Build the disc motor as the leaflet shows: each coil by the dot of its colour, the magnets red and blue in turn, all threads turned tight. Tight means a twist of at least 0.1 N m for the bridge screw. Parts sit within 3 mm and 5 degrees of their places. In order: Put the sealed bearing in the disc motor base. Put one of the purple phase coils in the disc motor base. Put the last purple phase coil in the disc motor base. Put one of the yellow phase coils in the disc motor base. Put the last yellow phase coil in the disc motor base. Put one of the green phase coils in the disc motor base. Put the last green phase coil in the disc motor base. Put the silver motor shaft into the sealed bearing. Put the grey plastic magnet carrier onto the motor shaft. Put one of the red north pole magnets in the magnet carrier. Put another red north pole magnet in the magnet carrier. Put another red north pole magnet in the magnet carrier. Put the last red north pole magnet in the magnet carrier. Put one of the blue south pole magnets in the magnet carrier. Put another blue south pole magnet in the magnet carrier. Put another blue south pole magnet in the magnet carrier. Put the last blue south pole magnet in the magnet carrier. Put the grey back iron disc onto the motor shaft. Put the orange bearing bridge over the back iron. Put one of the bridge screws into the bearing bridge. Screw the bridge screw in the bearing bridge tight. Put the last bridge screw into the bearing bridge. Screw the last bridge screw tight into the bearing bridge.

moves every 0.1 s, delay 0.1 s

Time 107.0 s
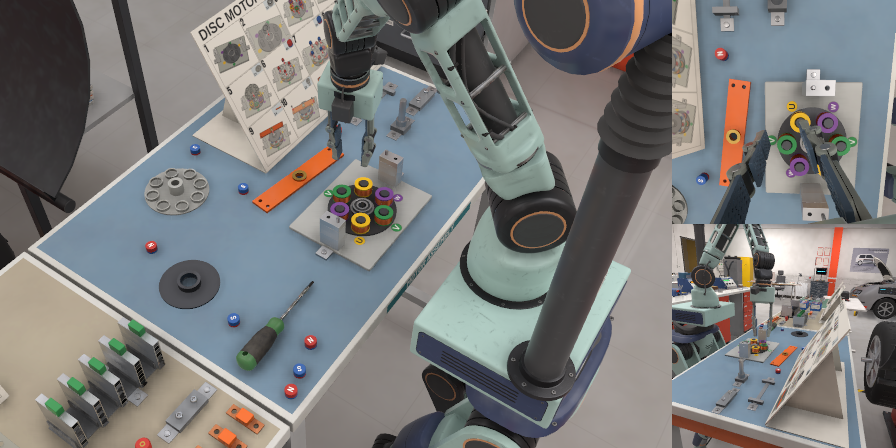C548 R509733508503599511595500470042e522606435

R531492555496488500500
R531496554496488500500e496514546
R531499555496488501500e497518548
R529502552497488501500
R527504546497489500500
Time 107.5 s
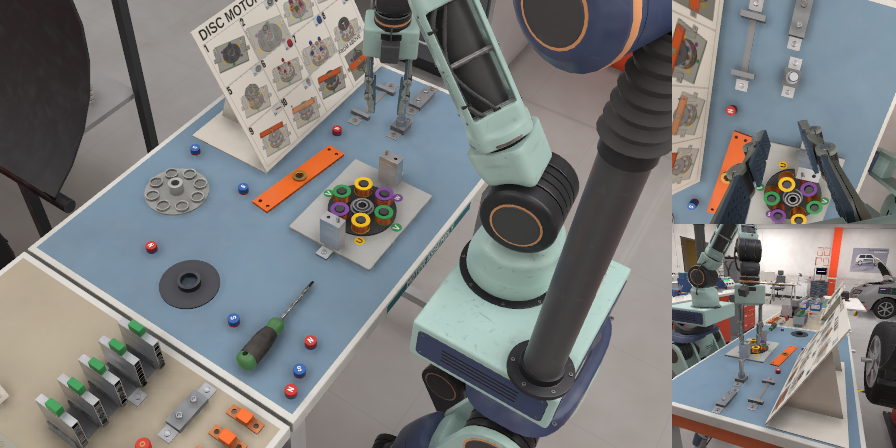C548 R526730538500600503600500493042e523611460

R520507535498492500500
R512511522500496500500
R506509510501498500500
R502504503
hold
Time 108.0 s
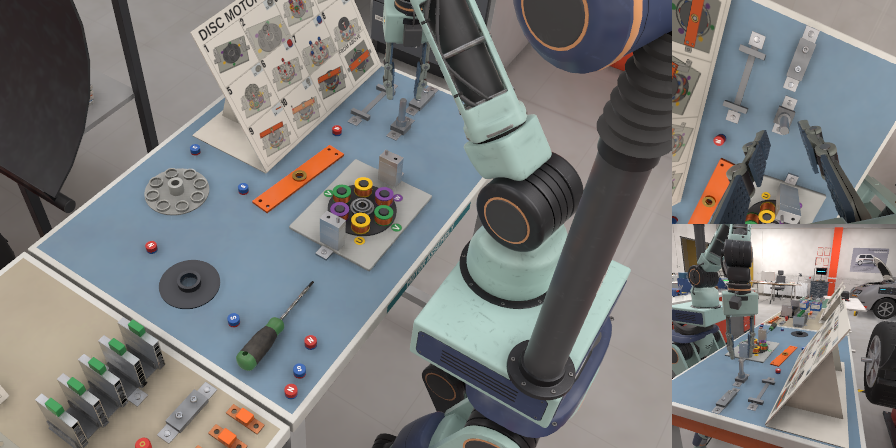C548 R534734552500600499600500504042e525620477

hold
R500507500500500500486
R500514500
R500519500
R500521499
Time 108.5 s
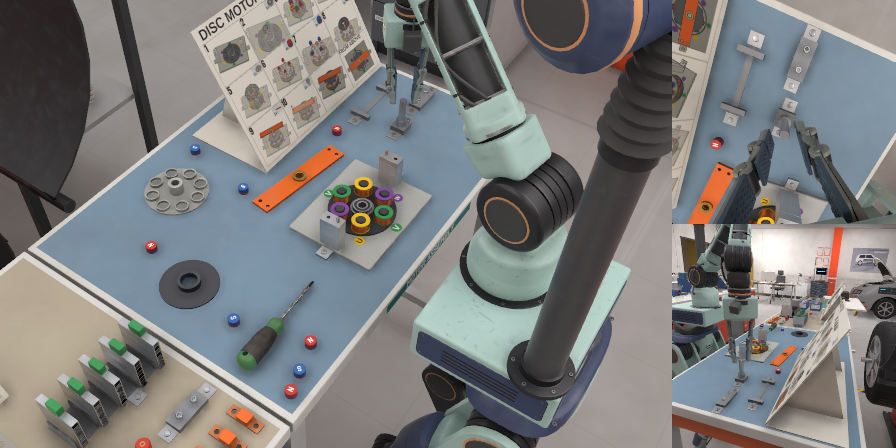C548 R534738552500600500600500504028e525621478

R501520499
R500518499
R500514500
R500510500
R500505500
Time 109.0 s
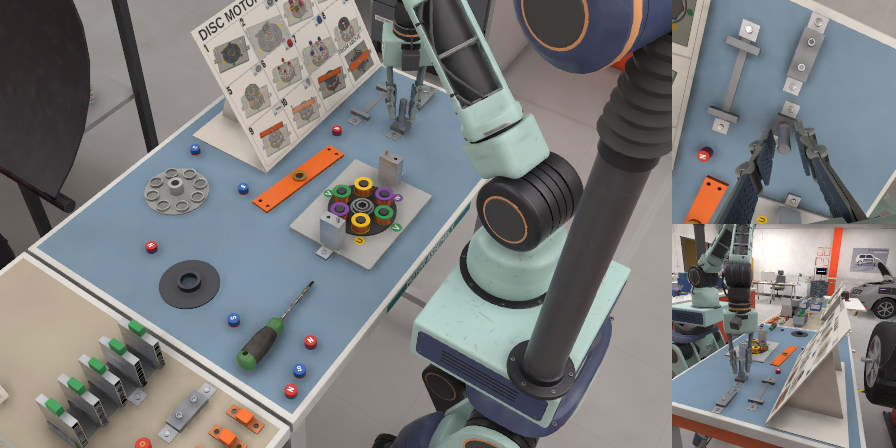C548 R534748552500600499600500504028e523625482

hold
R500500500
hold
R500500500500501500479
hold
hold
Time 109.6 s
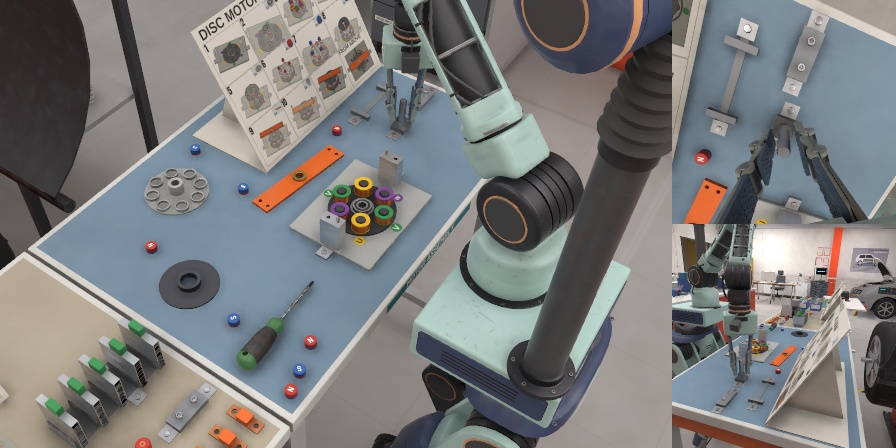C548 R534748552500600500600500503026e523625483

hold
hold
hold
hold
hold
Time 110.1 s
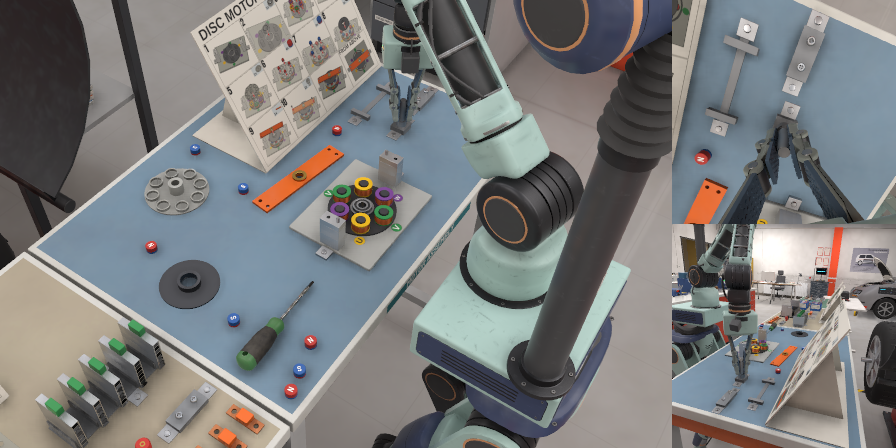C548 R534748552500600500600500503013e523625483

R500492500
R499484499
R494478495
R487478490500499500500
R478483479e492487475
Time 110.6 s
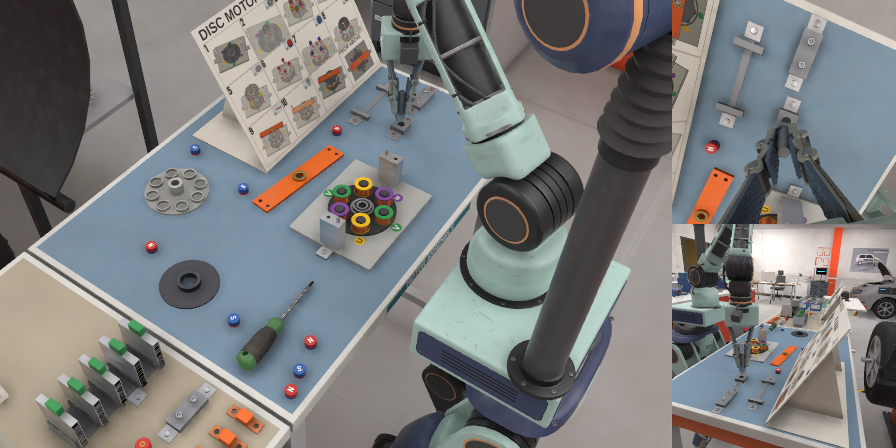C548 R532741550500600500600500503013e524622479

R471490468500499499500
R468494459500499499500
R470496452500499500500
R475498448499498500500
R480499445
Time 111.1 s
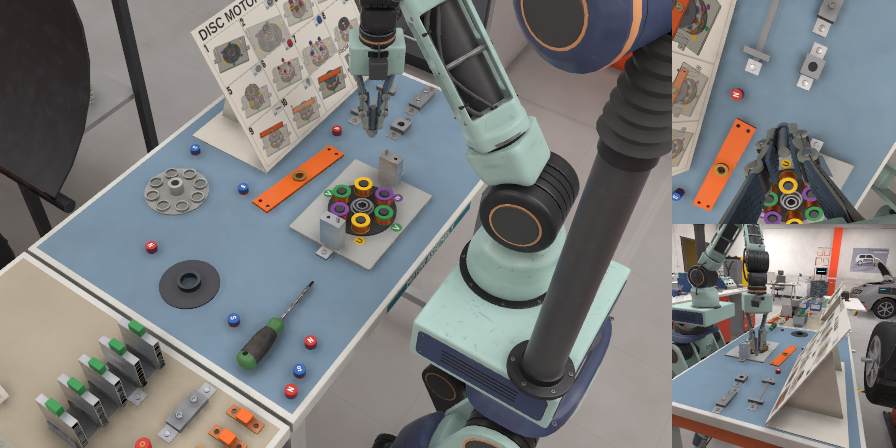C548 R516737529500600501600500505013e521613462

R486500443499499500500
R491502442
R498503446499499500500
R502505454e515489478
R504509468499499500500e507495488
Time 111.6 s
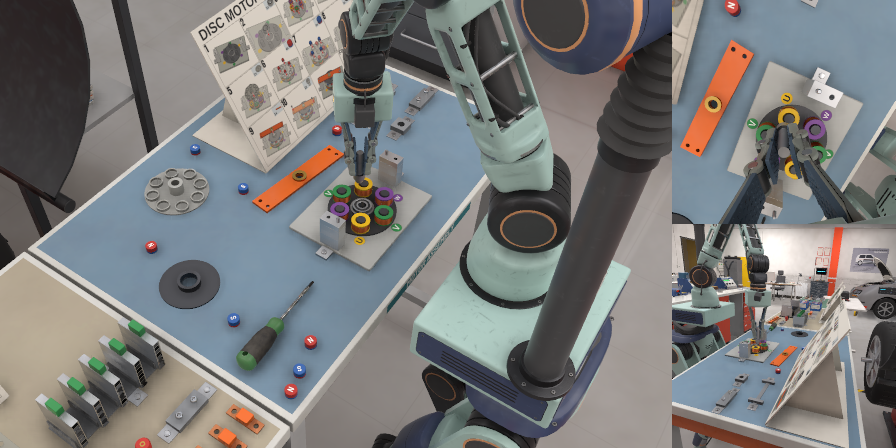C548 R511738499500600501600499508013e528604443

R504511482e500500497
R503507493e498501501
hold
R500500500
hold
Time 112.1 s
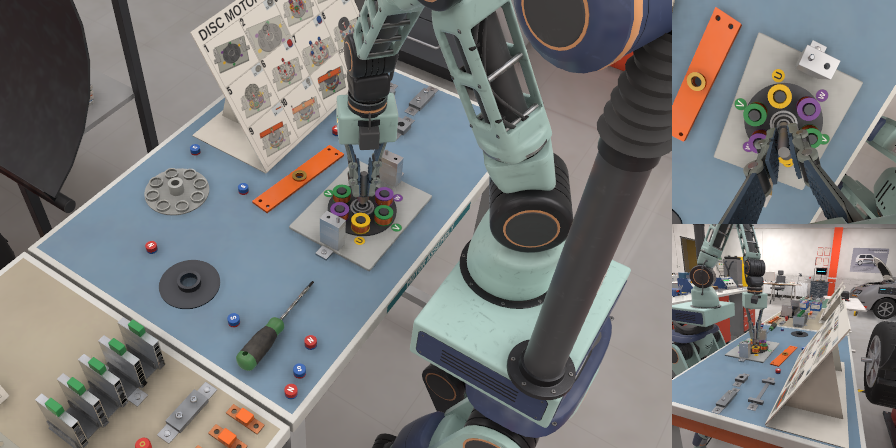C548 R513741492500600500600500508013e529603440

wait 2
R500501500
R501503500
R501505500
R500506500
R500505500
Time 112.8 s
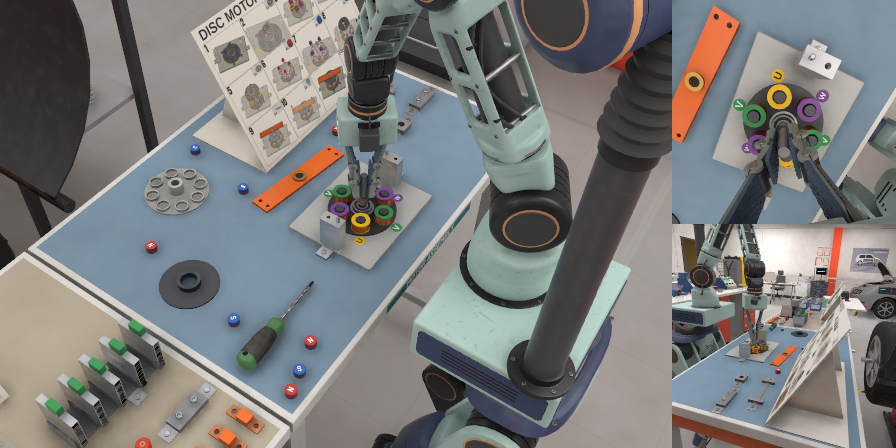C548 R513743492501600500600499508013e528603441

R500505500
R500505500500500501500
R500505500
R500504500
R500500500
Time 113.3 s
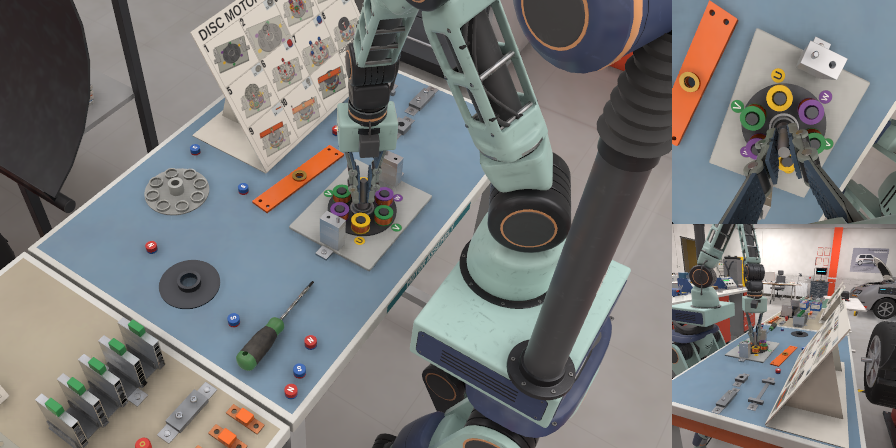C548 R513746492500600500600500508013e526604443

hold
hold
hold
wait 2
R500500500500500500527
hold
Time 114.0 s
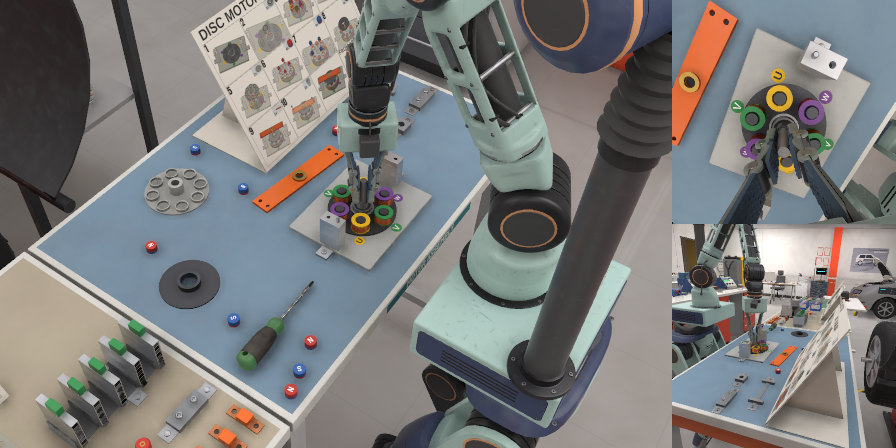C548 R513746492500600500600500508013e526604443

hold
hold
hold
hold
R500499500
R500492500
